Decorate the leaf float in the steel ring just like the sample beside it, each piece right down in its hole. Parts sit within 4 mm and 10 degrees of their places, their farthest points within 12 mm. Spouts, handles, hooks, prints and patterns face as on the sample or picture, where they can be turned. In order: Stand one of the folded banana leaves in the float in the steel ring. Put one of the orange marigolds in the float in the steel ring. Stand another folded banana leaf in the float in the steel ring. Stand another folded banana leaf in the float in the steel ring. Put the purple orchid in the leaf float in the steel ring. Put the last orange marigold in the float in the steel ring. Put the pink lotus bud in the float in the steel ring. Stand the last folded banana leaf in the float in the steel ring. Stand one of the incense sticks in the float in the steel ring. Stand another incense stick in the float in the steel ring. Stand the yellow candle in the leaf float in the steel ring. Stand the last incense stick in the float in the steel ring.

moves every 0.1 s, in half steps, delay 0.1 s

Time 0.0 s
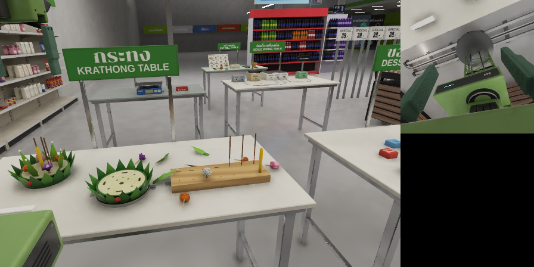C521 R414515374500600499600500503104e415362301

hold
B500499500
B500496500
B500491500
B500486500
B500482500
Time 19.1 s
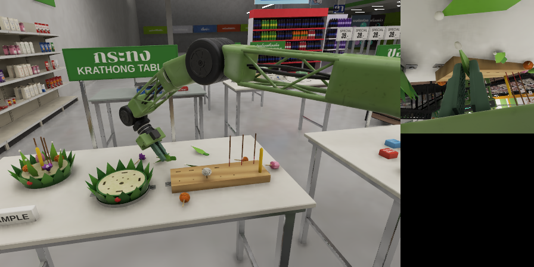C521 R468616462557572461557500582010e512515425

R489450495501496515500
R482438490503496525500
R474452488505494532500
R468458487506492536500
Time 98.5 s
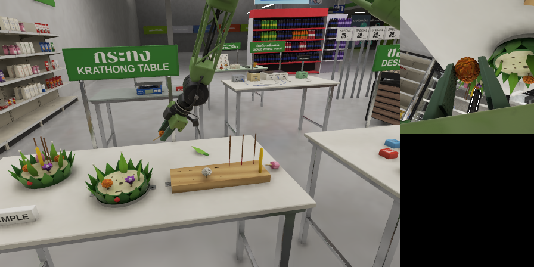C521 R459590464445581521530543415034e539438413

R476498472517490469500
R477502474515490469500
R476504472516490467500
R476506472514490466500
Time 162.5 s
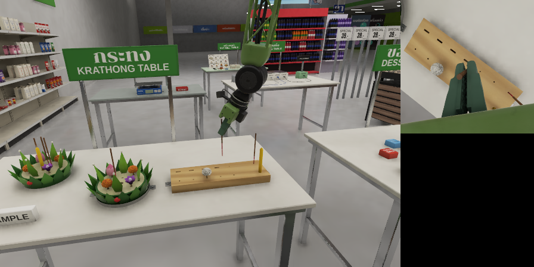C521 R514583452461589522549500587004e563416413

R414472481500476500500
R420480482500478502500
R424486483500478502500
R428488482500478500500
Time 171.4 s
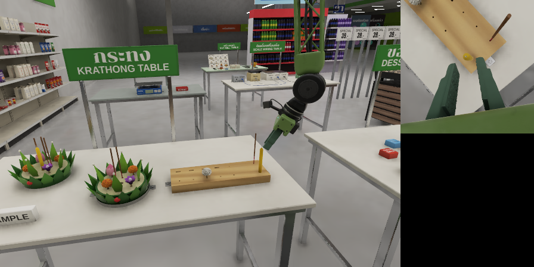C521 R556595439456588517536500593028e579425435

R486532507
R488524506
R493514503
R496508501
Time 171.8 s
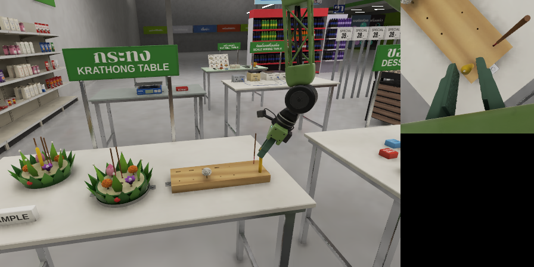C521 R553602440456588517537500593028e575431438

hold
hold
R500500500500500498481
hold
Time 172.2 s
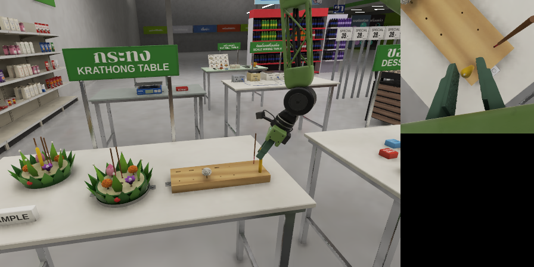C521 R553602441456588517537500593028e575431438

R498500500500500500500
hold
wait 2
R500500500500500500497
hold
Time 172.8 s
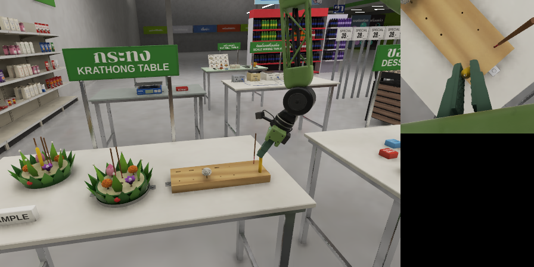C521 R552603441457588517536500593011e575431438

hold
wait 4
R502500500
hold
hold
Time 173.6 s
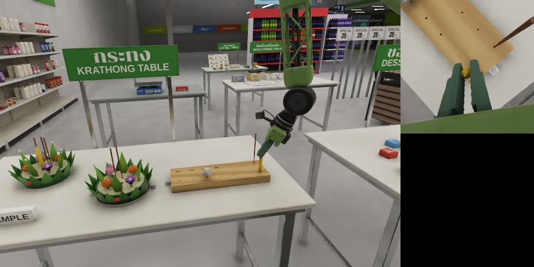C521 R553603441456588517536500593011e575431438

hold
R500486500
R500470502
R496450499502500500500
R486438499506500501500
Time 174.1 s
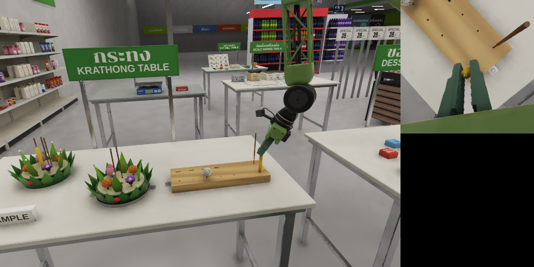C521 R553598441456588517537500593011e577425434

R462430497515500499500
R435430496521500497500
R416436491522502495500
R410446490522504495500
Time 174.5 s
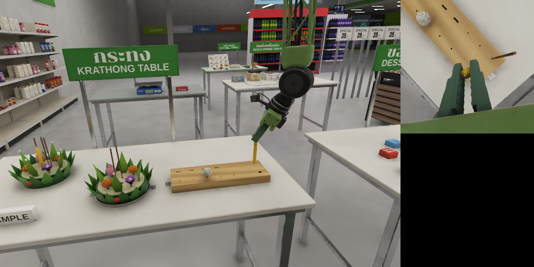C521 R542583440458586528536488592011e572412415

R408454490520504494500
R404460491519506496500
R402462490517508498500
R400468490513510499500
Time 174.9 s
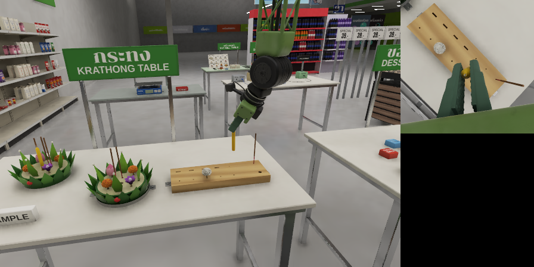C521 R521573438462583542539474588011e560407396

R400472490510512500500
R400474490508512500500
R398478487504514501500
R398482487501516504500
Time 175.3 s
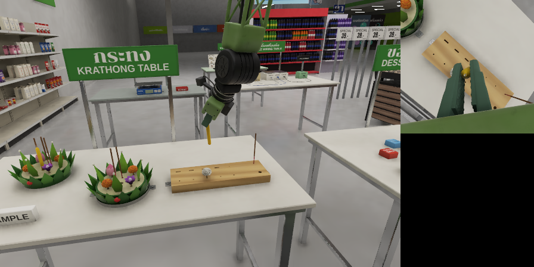C521 R499567436467580550546468582011e550407383

R396486487499516506500
R396490487497516505500
R396494487492518506500
R396498487490518510500
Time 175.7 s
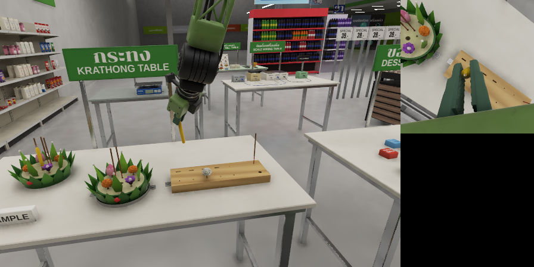C521 R476565433470580552557471577011e541411375

R395506484487518511500
R395512484485516511500
R395524483483516511500
R399532485483516513500
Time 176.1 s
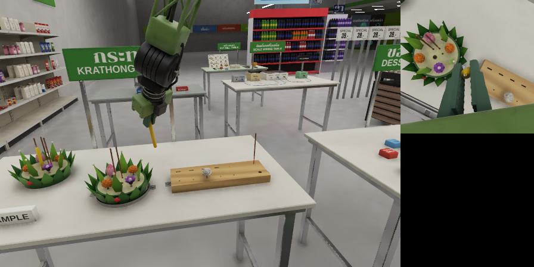C521 R453566430471583548569484571011e530420373

R407548485483514513500
R417562487483512511500
R436574492487508505500
R458578495489506502500
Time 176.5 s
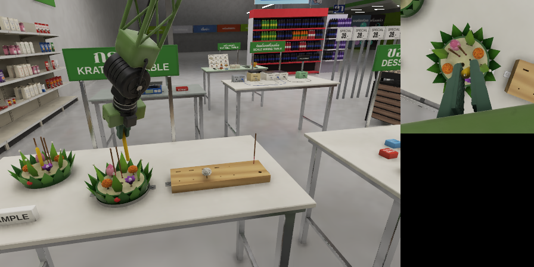C521 R433578427469586540577497564011e518435374

R478568497492504500500
R492552498496500499500
R500528500498500498500
hold
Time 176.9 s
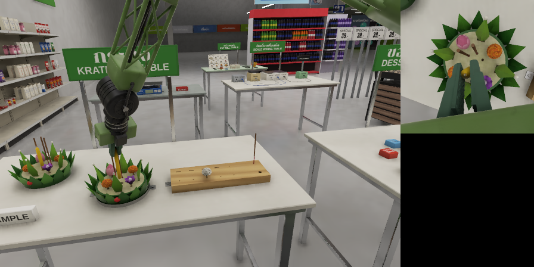C521 R429592426471588537578500563011e513444376

hold
hold
R500510500
R500518502
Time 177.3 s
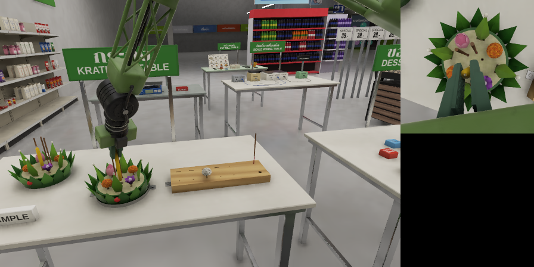C521 R429592426471588537578500562011e513444376

R498518502
R500514500
R500512498
R500512500
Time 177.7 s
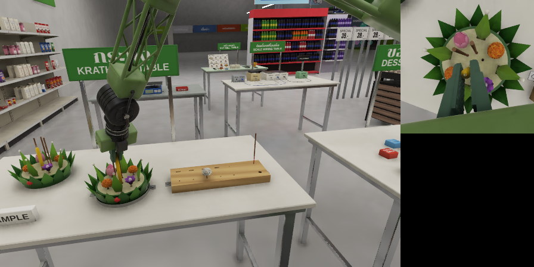C521 R429595426471588537578500562011e511447377

hold
R500506500
hold
hold
R500514500
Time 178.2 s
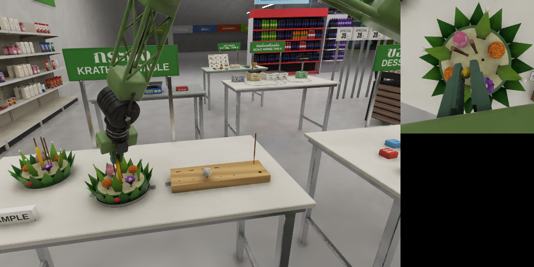C521 R429596426471588537578500562011e511447377

R500524500
R500532500
R500532500
hold
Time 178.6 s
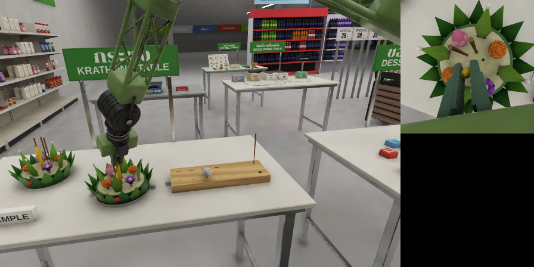C521 R429600426471588537578500562011e509450378

R500514500
hold
hold
R500508500500500500515
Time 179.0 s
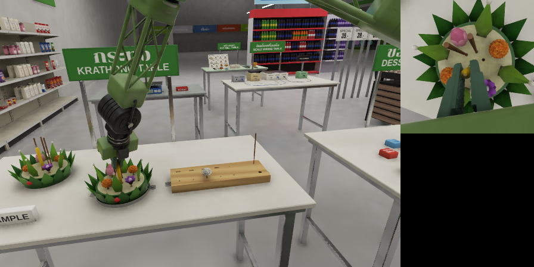C521 R429601426471588537578500562011e509451378

hold
hold
hold
hold
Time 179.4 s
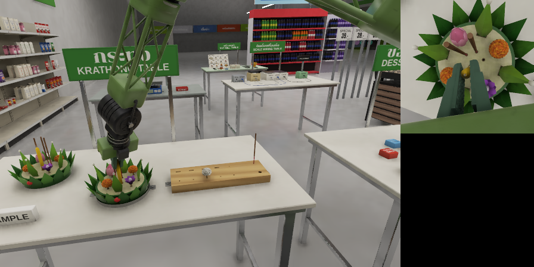C521 R429601426471588537578500562011e509451378

hold
hold
hold
hold
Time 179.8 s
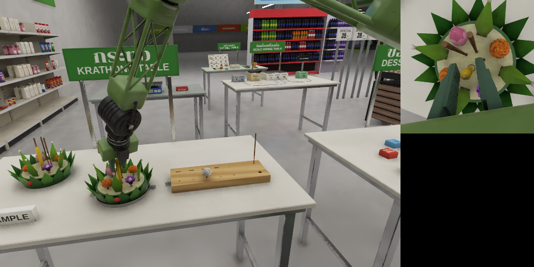C521 R429602426471588537578500562026e509451378

hold
R503486497
R506472493
R508460492
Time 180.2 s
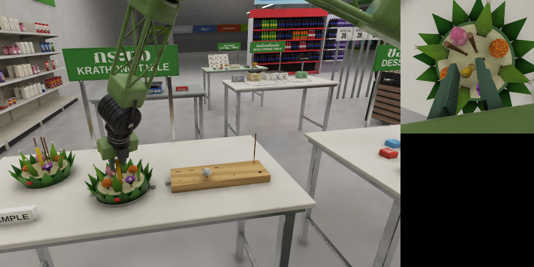C521 R429599425471588537578500562026e510449377

R510456492
R520456494
R533462497502498498500
R546472504505498495500
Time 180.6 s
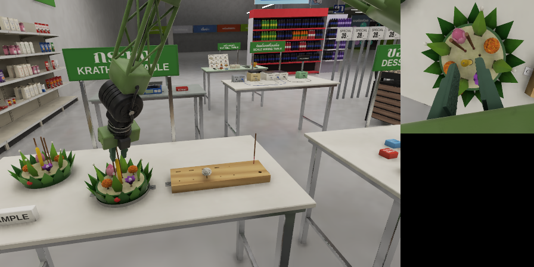C521 R434590424471588537578499563026e515440375

R556480508506498493500
R565482513506498493500
R577484515508498494500
R592486519508498492500
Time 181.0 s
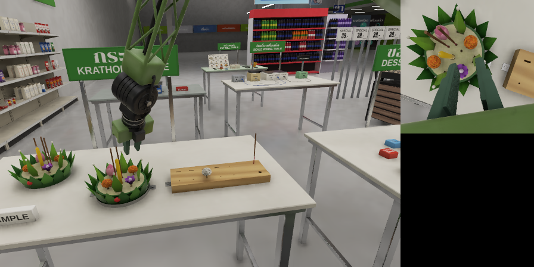C521 R451585427475587542576491564026e521432376

R602488521508498492495
R608488522508496492500
R609490525508496492500
R609492525506496493500
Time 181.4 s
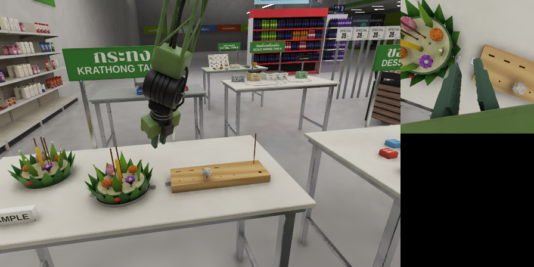C521 R471583431478586546574484566021e530424380

R609494525505498495500
R609496525503498495500
R607496526
R607498526500498498500
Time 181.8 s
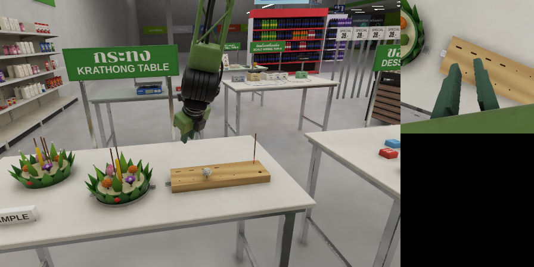C521 R495581437480586548572480567021e540418387

R607500524500498500500
R605500526498500502500
R605502526495502503500
R607504526493502505500
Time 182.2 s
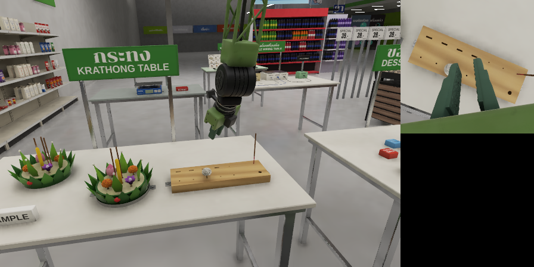C521 R518581442478586546572482567021e552414397

R604506528493502505500
R604508530490504506500
R600510529490506508500
R596514528490508510500
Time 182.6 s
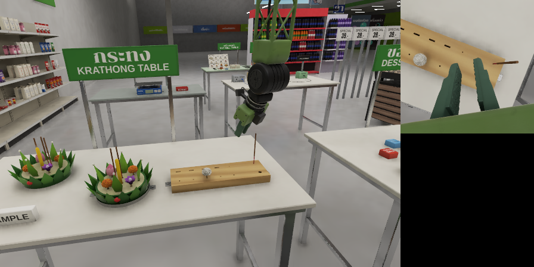C521 R541583448475588541575491566021e567413412

R584518527488508510500
R560524526490506506500
R536526521493504503500
R516518510496502501500
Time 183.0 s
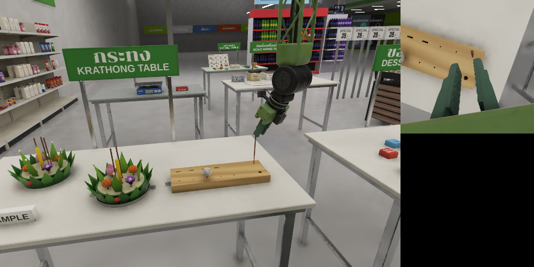C521 R555588453472589536578499563021e577416424

hold
hold
hold
R492522510
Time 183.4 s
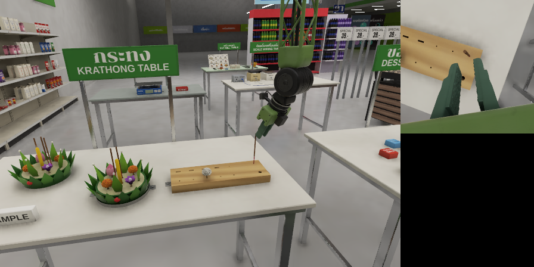C521 R556588453472589535578500563021e578416425

R483544519
R481550520
R486540517
R491530512
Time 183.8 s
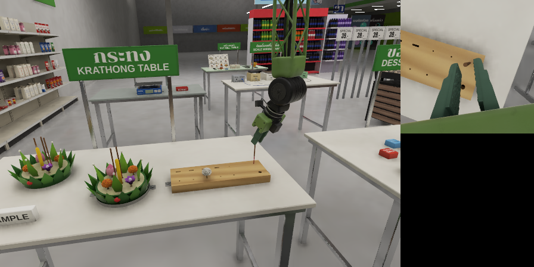C521 R553598457472589535578500563021e573426431

R493526511
R495516505
R497508503
hold
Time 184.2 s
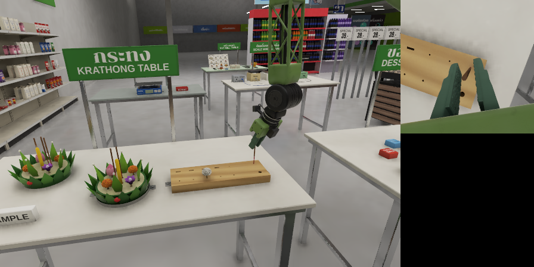C521 R551602459472589535578500563021e571429434

hold
R500500498500500500479
R500500500
hold
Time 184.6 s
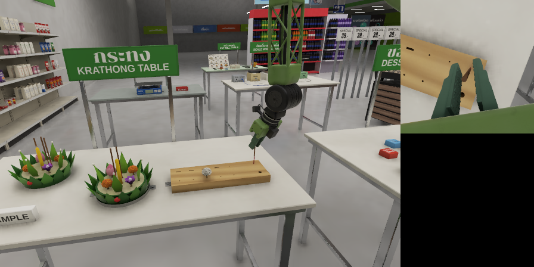C521 R551602459472589535578500563009e571430434

hold
hold
hold
hold
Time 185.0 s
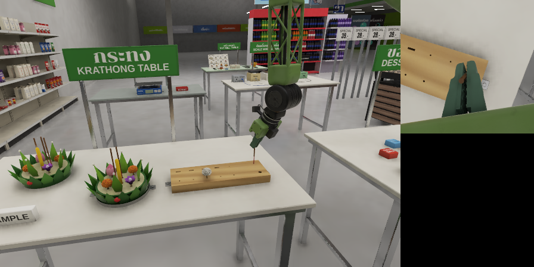C521 R551602459471589535578501563003e571430434

hold
R504486501
R502470500
R498450500504498499500
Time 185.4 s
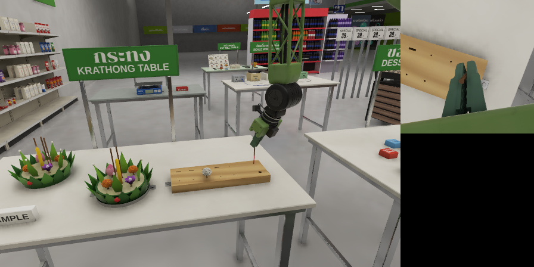C521 R551599459471589535578501563004e572427432

R490438500506496499500
R464430494509492498500
R440428486509488496500
R420436482510484494500
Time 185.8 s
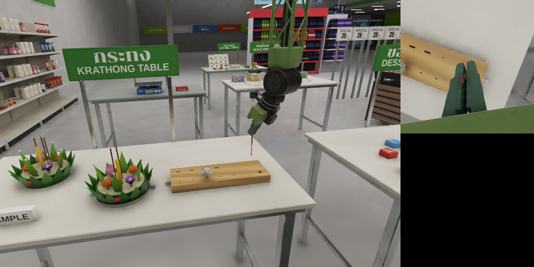C521 R544584458470587538574496567003e573414419

R412446480510482492500
R408454481510480494500
R406460479508480494500
R404464478505482495500
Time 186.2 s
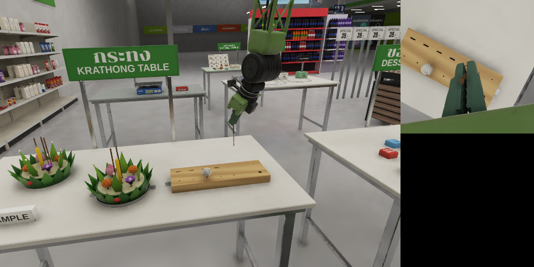C521 R524574453470587540563487576003e567408405

R401468478503482495500
R401472478503482497500
R401476478502482498500
R399480477500482498500
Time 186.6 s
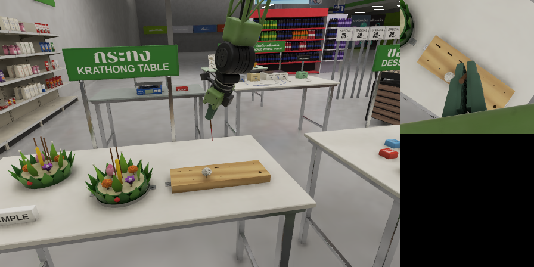C521 R502567448467587538552483584003e559407395

R397482475498482500500
R397486475498484500500
R397488475498482502500
R395494474496482501500
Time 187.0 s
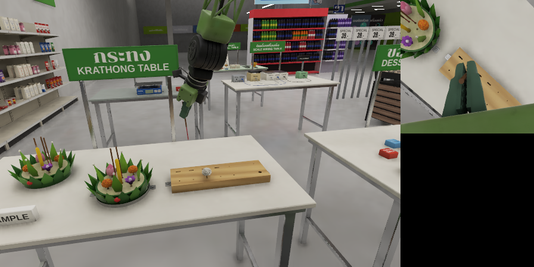C521 R480564443463587531540484590003e551409389

R397498477495482503500
R399502475493482503500
R403508476493482505500
R403514476494482507500
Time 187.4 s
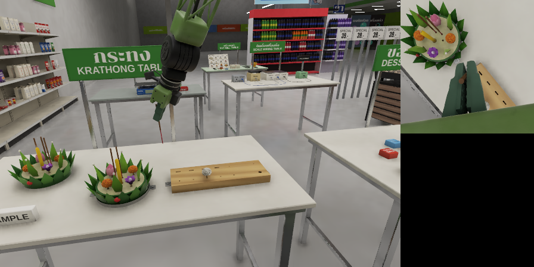C521 R458566438459588522528489595003e542416388

R401524476492482506500
R402540478492482506500
R411558478492484506500
R432568483491488504500
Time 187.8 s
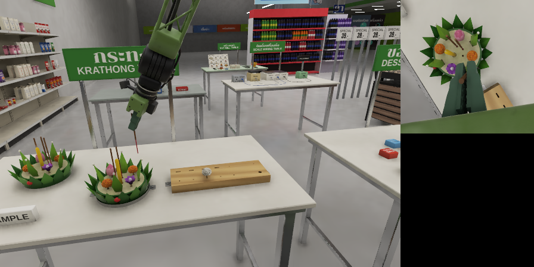C521 R438575432453587512515495599003e531429389

R453576489492492500500
R475570494494494499500
R488556497497498497500
R498532500
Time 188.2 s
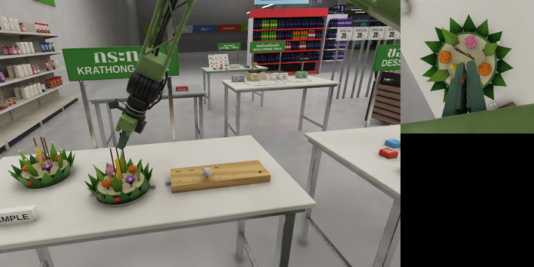C521 R431589431453588505511500599003e522441393

hold
hold
hold
R502508500
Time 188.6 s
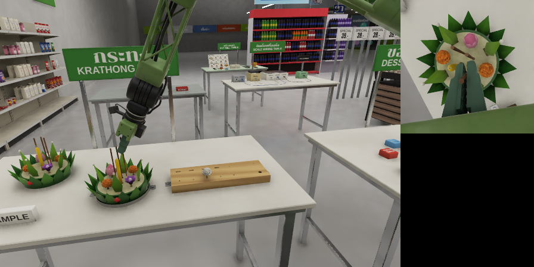C521 R431591431453588505511500599003e522443393

R502516500
R500518500
R500514500
R500512500
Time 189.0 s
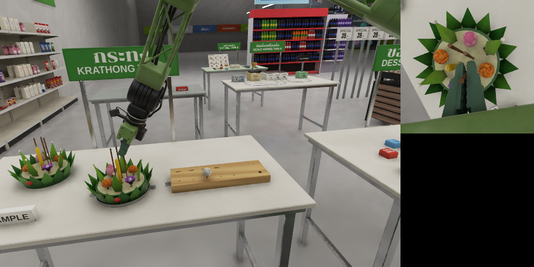C521 R431594431453588505511500599003e520445394

R502512500
R500510500
hold
R500502500500498498500
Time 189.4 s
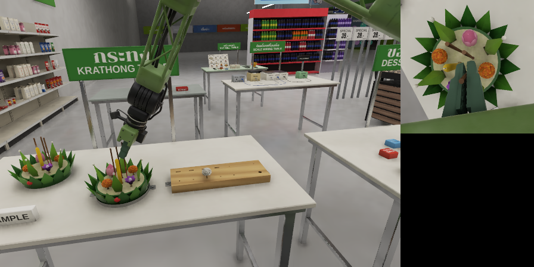C521 R431595431453588505511500599003e520446394

hold
hold
R500512500
R500522500
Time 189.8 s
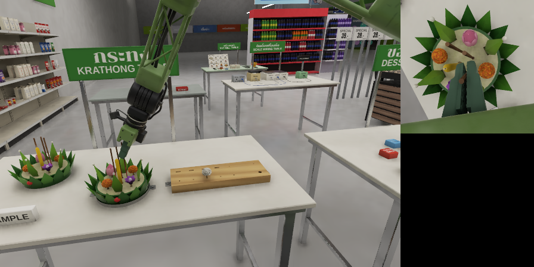C521 R431596431454588505510500599003e520446394

R500528500
R500526500
R500518500
hold
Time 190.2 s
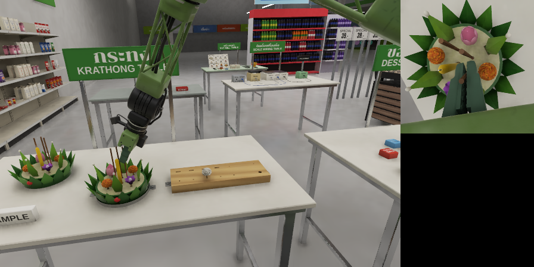C521 R431600431454589505510500599003e518449395

hold
R502506500500500500510
R502506500500500500507
hold
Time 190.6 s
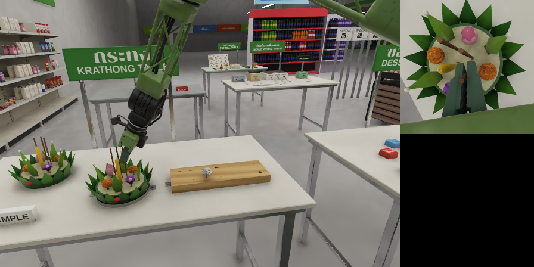C521 R432601431453588505510500599013e518450395

hold
hold
hold
hold
R502488498
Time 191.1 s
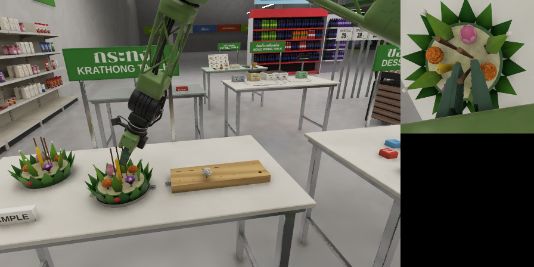C521 R432601431454588505510500599013e518450395

R507472497
R513452499
R518438500
R527422498
